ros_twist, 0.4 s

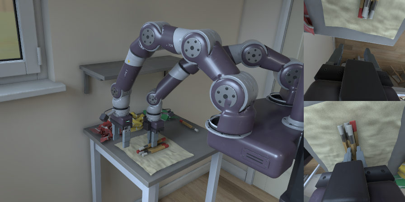R 474 103 816, 0 0 -100, 100 -4 0, 16. L 494 264 872, 0 0 -100, -100 5 0, 66. Base. Camera -284 803 1407, 70 -63 -35, -66 -75 5

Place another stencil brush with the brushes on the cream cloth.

right_twist: {linear: {x: -0.002, y: 0.002, z: -0.011}, angular: {x: 0.00, y: 0.00, z: 0.00}}
right_gripper: {position: 0.010}
left_twist: {linear: {x: 0.000, y: 0.000, z: 0.000}, angular: {x: 0.00, y: 0.00, z: 0.00}}
left_gripper: {position: 0.066}
cmd_vel: {linear: {x: 0.000, y: 0.000}, angular: {z: 0.000}}
